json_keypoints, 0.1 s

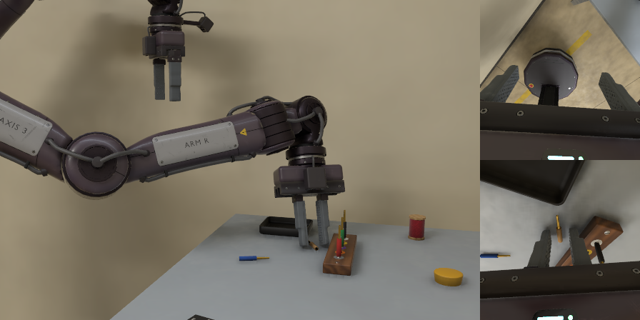R 670 -348 16, -7 -33 -94, 98 -21 0, 24. L 503 -45 250, 0 0 -100, 0 -100 0, 110. Camera 244 -1044 265, 38 91 -14, 92 -39 0
{"right": {"points": [678.7, -308.2, 128.5, 648.9, -343.7, 15.7, 691.9, -352.7, 15.7]}, "left": {"points": [503.4, -45.5, 370.3, 503.2, -110.3, 250.2, 503.3, 19.7, 250.5]}}

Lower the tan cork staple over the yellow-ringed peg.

{"right": {"points": [678.7, -307.8, 128.7, 660.7, -345.8, 15.9, 680.3, -349.9, 15.9]}, "left": {"points": [503.4, -45.4, 370.2, 503.4, -110.2, 250.1, 503.4, 19.8, 250.3]}}
